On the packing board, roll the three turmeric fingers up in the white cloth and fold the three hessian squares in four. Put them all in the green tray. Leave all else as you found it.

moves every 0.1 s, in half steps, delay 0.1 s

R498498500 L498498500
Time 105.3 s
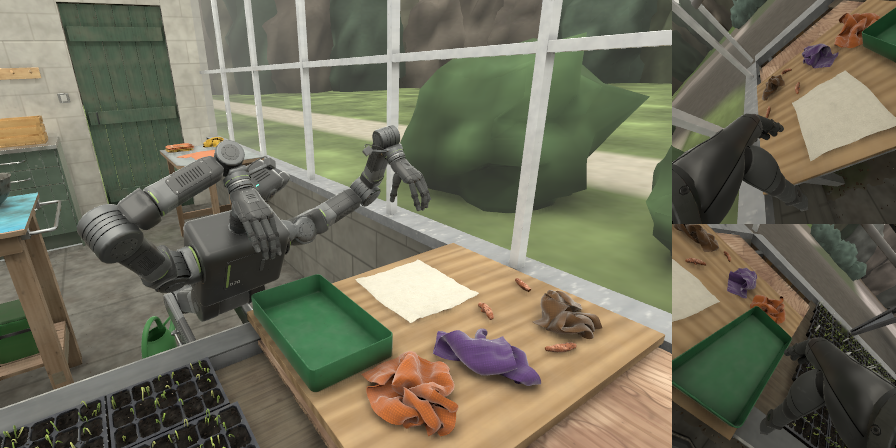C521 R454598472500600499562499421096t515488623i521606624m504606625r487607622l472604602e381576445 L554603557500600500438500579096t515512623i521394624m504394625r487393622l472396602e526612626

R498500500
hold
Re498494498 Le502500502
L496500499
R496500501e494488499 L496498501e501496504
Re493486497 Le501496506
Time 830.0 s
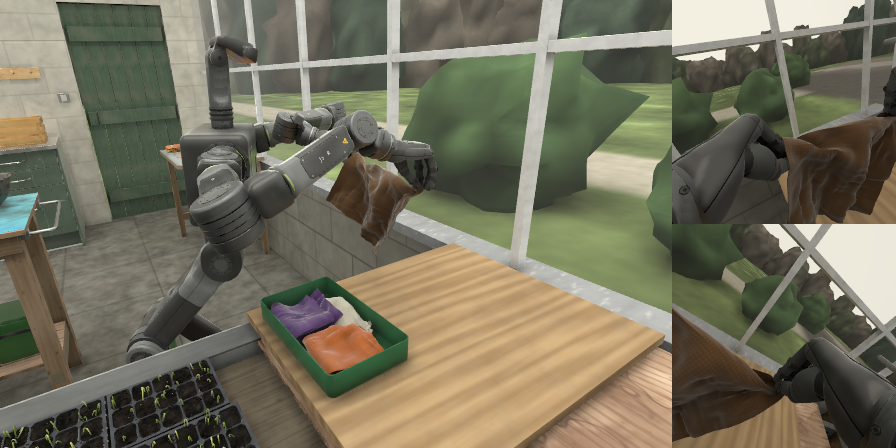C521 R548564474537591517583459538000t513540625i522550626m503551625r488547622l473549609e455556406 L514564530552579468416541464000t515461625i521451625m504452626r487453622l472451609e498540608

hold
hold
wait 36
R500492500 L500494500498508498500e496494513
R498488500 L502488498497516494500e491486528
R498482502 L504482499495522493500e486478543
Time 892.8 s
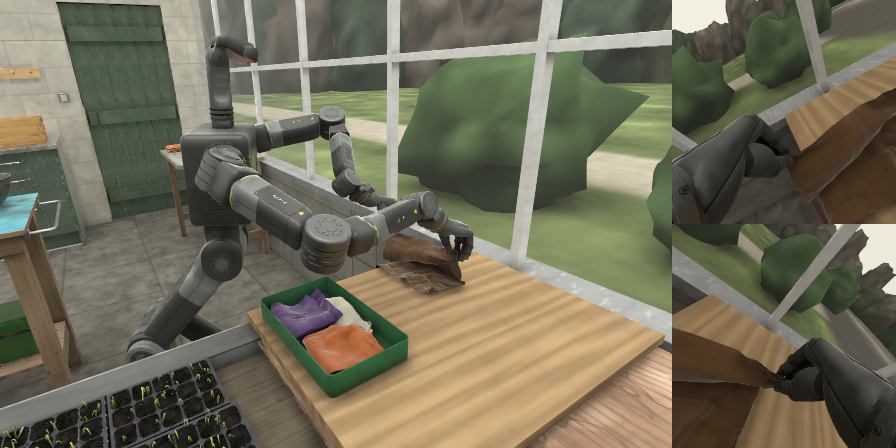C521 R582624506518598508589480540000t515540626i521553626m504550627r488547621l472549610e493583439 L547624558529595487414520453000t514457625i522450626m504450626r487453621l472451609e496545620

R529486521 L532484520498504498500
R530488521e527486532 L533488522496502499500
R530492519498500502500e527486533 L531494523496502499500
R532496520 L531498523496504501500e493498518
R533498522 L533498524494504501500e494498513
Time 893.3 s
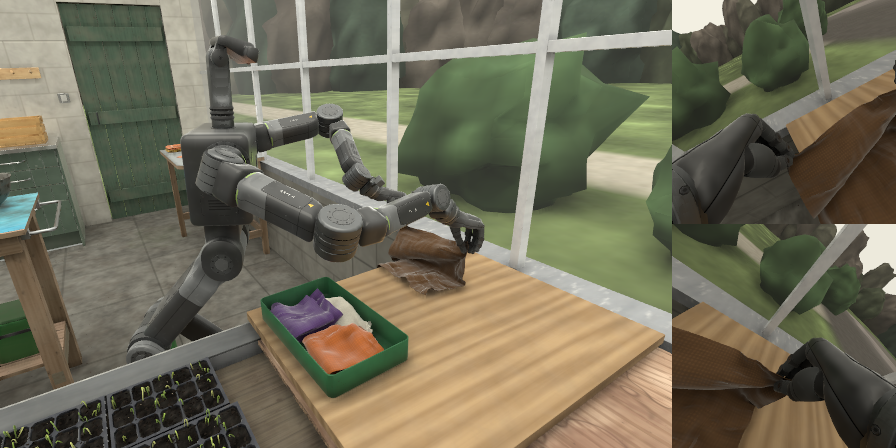C521 R591622511517598508590481541000t515540626i521553626m504550627r488547621l472549610e500581448 L556622564529594483413519455000t514457625i522450626m504450626r487453621l472451609e494544626

R530500521498500500500 L533500522
R530504519498500502500 L531504523496502499500
R530508519 L530510521496502501500
R528512519 L528516519
R525518515498500500500 L526518517
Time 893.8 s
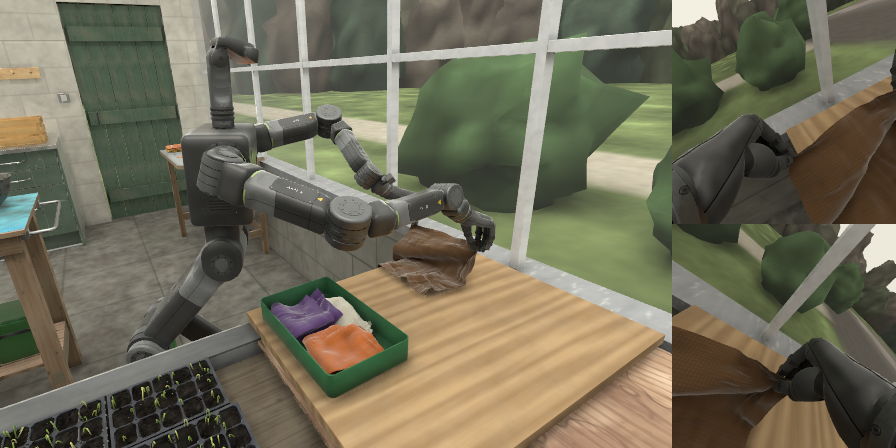C521 R600625517515599507590483541000t515540626i521553626m504550627r488547621l472549610e505581460 L565624569528594479412517456000t514457625i522450626m504450626r487453621l472451609e494546628

R523518514 L525518515500500500500
R516514511 L518516511
R510508508500502500500 L512510508
L505502503500500500500
R498498500500500500500
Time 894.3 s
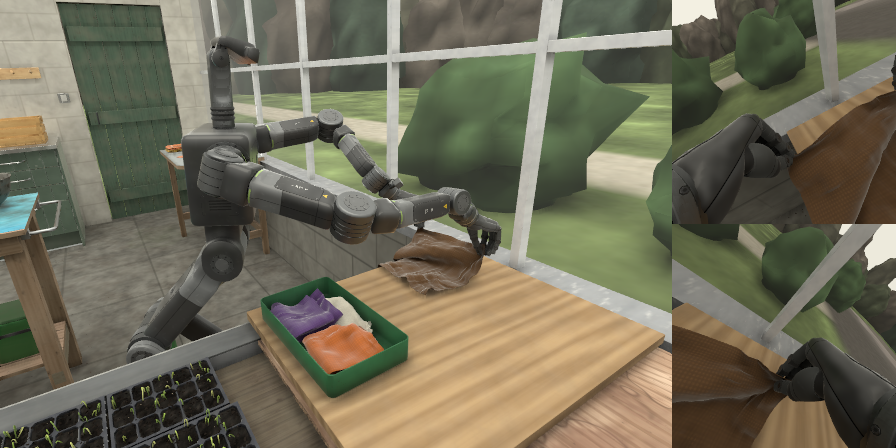C521 R605629519514599506590484540000t515540626i521553626m504550627r488547621l472549610e507581468 L570628572527594479412516456000t514457625i522450626m504450626r487453621l472451609e494549628

R498496498
hold
hold
R498498500
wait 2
L498496502
L501496504
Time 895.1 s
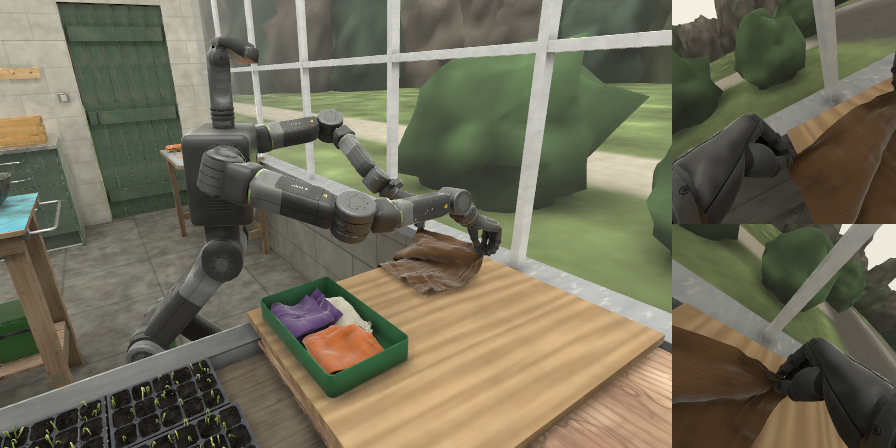C521 R605629519514599506590484541000t515540626i521553626m504550627r488547621l472549610e507581468 L570628572527594479412516456000t514457625i522450626m504450626r487453621l472451609e494549628

R498496502 L505494505
L508492509498500500500
R500496502 L510490510
R500498502 L510490508
R499496504 L508492509
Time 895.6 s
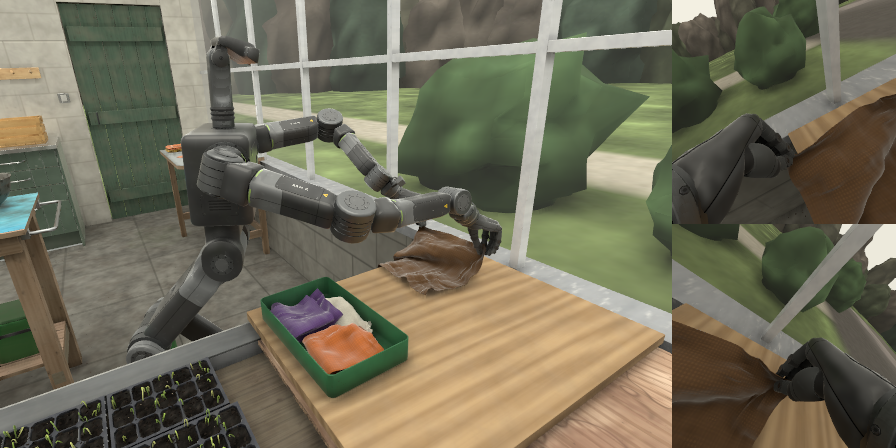C521 R605629519514599506590484540000t515540626i521553626m504550627r488547621l472549610e508580469 L572627574527594479411516456000t514457625i522450626m504450626r487453621l472451609e494549628

L508492509
R498496502 L505492507
L503494506
hold
hold
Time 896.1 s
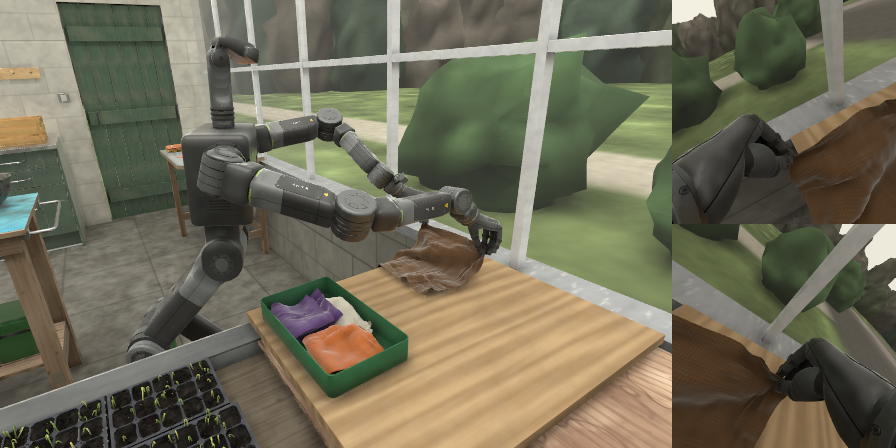C521 R605629520514599506590484541000t515540626i521553626m504550627r488547621l472549610e508580469 L574626576527594478412516456000t514457625i522450626m504450626r487453621l472451609e494548629

hold
hold
hold
R496498499 L498498498
hold
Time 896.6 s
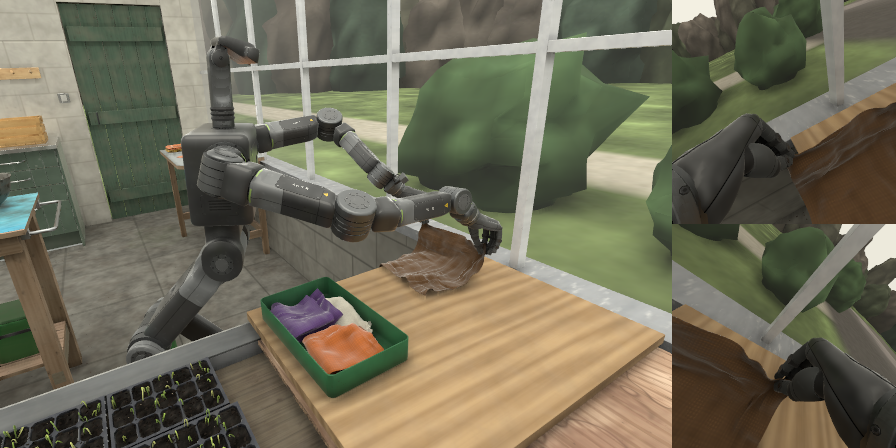C521 R605629520514599506590484541000t515540626i521553626m504550627r488547621l472549610e508580469 L574626576527594479412516456000t514457625i522450626m504450626r487453621l472451609e494548629

hold
hold
R493498497 L493500497
R486500492502498498500 L487502494502500498500
R479502488501498496500 L477504488503500495500
R475502485503500495500 L473504485503500495500
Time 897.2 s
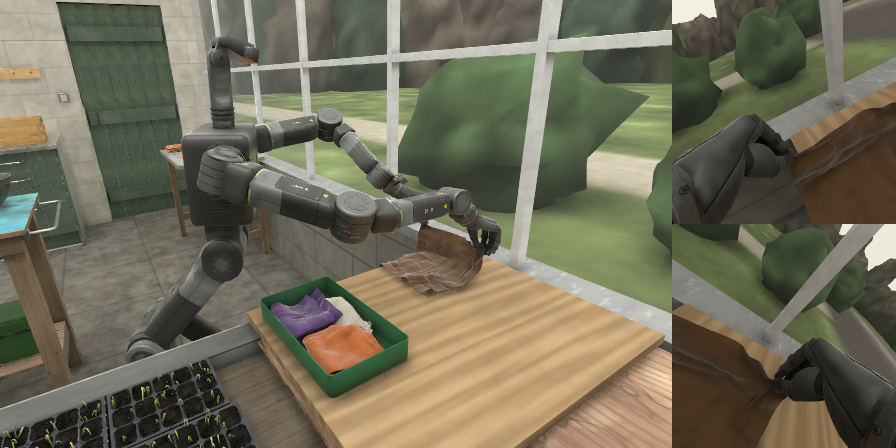C521 R604629519515599507590483541000t515540626i521553626m504550627r488547621l472549610e506582465 L573626575528594479412517456000t514457624i522450626m504450626r487453621l472451609e494549629

R473502485503500495500 L473504485503500495500
R475502487503500493500 L473506487503500493500
R475504487503500493500 L473508487503500493500
R473504487503500495500e483506467 L473508485503500495500
R473506487503500493500 L471506485505500495500
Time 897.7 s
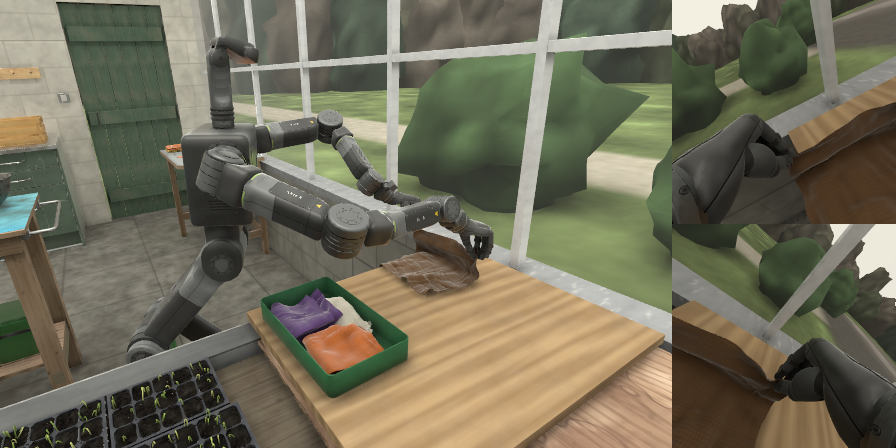C521 R597630515521597510589477540000t515540626i521553626m504550627r488547621l472549610e501585454 L566629571533593482413523457000t514457624i522450626m504450626r487453621l472451609e494551628

R473506487504500491500 L471506485507498493500
R473508485504500491500 L473508485508496490500
R473506487504500489500 L473510485509494492500
R473508487504500489500 L473510485509494492500
R473508489504500491500 L473508485509494492500
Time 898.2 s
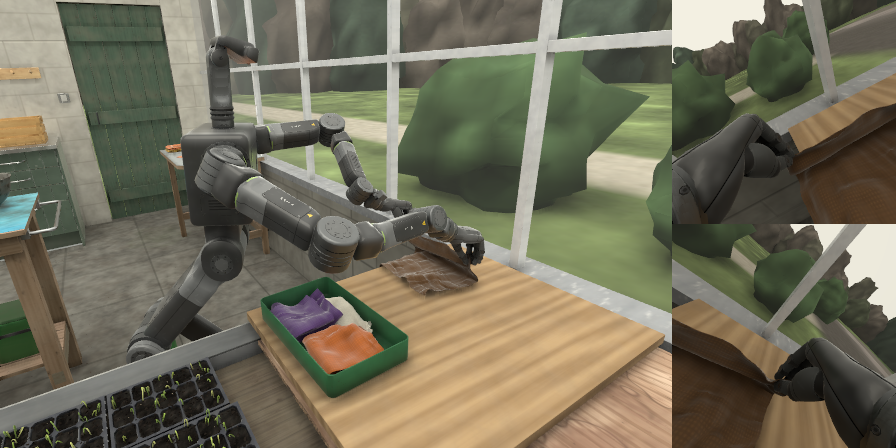C521 R591633511529595513586468539000t515540626i521553626m504550627r488547621l472549610e494590445 L559631567540591490416532456000t514457624i522450626m504450626r487453621l472451609e496554623

R473508487504500491500 L471508485509494492500
R473508489506500489500 L473510487509494492500
R473510489506500489500 L473512487509494492500
R475510487504498491500 L473512487509496492500
R475510489503498493500 L473512487507496493500
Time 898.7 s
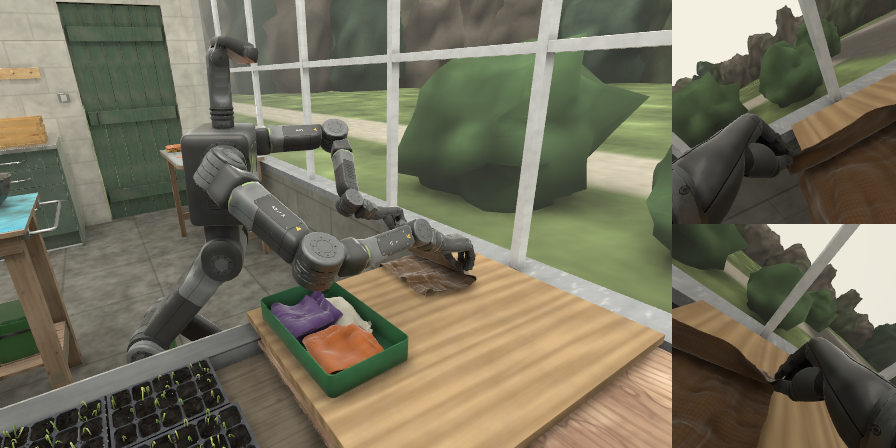C521 R584635508538591518583458538000t515540626i521553626m504550627r488547621l472549610e486596438 L552634563547588500421542454000t514457624i522450626m504450626r487453621l472451609e499559614

R475510489503498493500 L475510489505496493500
R476510490503498493500 L473512489505496495500
R475510489503498493500 L473514489507494495500
R475512489503498493500 L475514487507494495500
R475512489502498491500 L475514487505496495500
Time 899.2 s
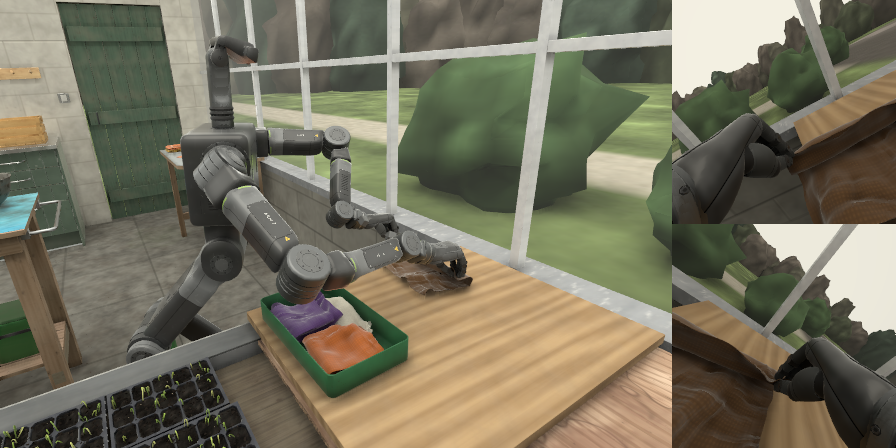C521 R578639504543588521579452538000t515540626i521553626m504550627r488547621l472549610e478600434 L546638559552585507426549454000t514457624i522450626m504450626r487453621l472451609e500564607

R475512489503498493500 L475512489505496495500
R475512489503498493500 L475514489505496495500
R475512489503498493500 L475514489505494495500
R473512489503496495500 L475514489504494497500
R473510489503496495500 L475514489504496497500e494532481
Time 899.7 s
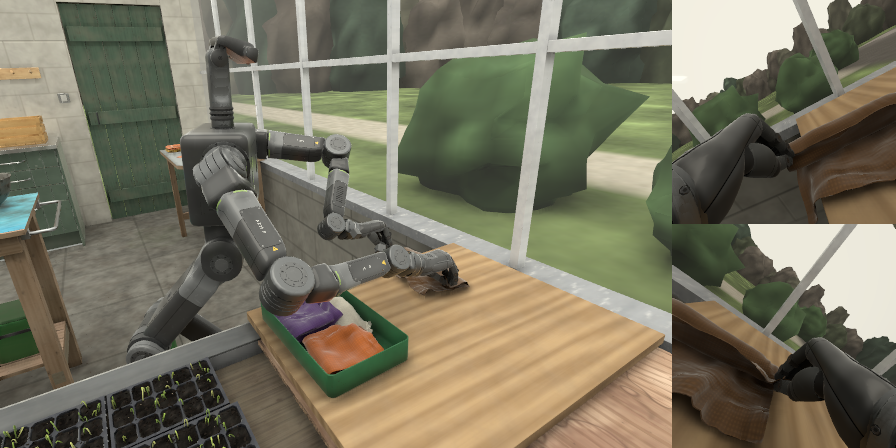C521 R572643501548584525575446538000t515540626i521553626m504550627r488547621l472549610e469604431 L540642556555582513430554453000t514457624i522450626m504450626r487453621l472451609e500571599

R475510489503498495500 L475514489506496497500e491542487
R475512489501498496500 L477514488506494497500e488548488
R477512488501498496500 L477514488504494497500e488544488
R482508491501498496500 L482510491504496497500e491530487
R487506494 L487506494502498498500
